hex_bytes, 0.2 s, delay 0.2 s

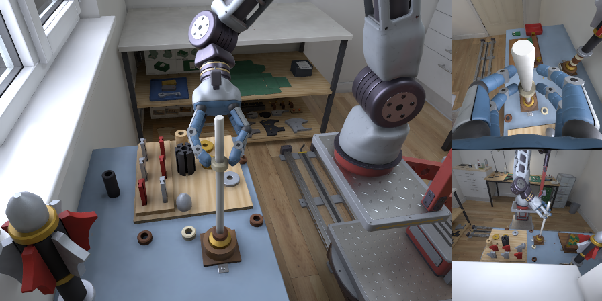R -9 387 457, 6 61 -79, -100 1 -7, 32, tips 18 -24 146, 18 24 146, -18 24 147, -18 -24 147. Base. Camera 686, 0 63 78, 100 -1 0

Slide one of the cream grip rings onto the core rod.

6307FC976800800800BF3800800800800800800800800800800800800800800800
